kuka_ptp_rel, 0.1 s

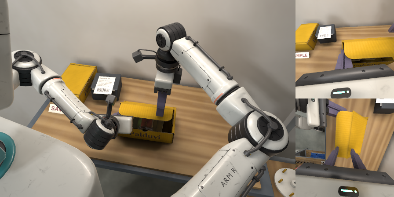R joints 92 30 -77 88 92 -103 -42, 500 -140 994, 0 1 -100, 98 18 1, 50. L joints 85 3 -105 111 35 -107 126, 478 2 909, 78 17 -61, 27 -96 7, 2. Torso joints 340. Base. Camera 22 -256 1517, 67 23 -71, 36 -93 4

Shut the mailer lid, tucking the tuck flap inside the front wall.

L: GRIP(0.2)
